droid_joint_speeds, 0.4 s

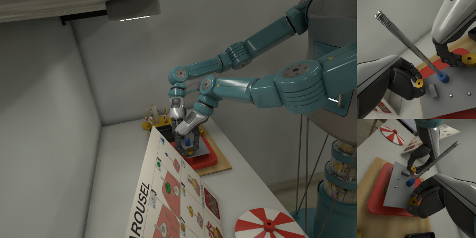R joints 62 19 -51 51 78 -66 -55, 598 -135 882, 0 -1 -100, 35 94 -1, 22, tips 16 28 124, 24 65 125, 6 65 125. L joints 74 -3 -90 59 33 -79 92, 583 -12 884, 1 0 -100, -93 -36 -1, 22, tips 14 -27 124, 24 -64 125, 6 -64 125. Torso joints 347. Base. Camera 624 678 1338, -3 -90 -44, -99 9 -13

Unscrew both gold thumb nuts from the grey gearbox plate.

[-0.41, 0.14, 0.11, 0.98, -1.56, 0.13, 2.57, 0.71, 0.000, -0.011, 0.002, 0.001, 0.005, 0.000, 0.000, 0.005, 0.000, 0.11, 0.50, -0.13, 0.39, 0.50, 1.08, -1.54, 0.69, 0.002, 0.007, 0.000, 0.000, -0.012, 0.000, 0.000, -0.012, 0.001, -0.002, 0.000, 0.000, 0.000]
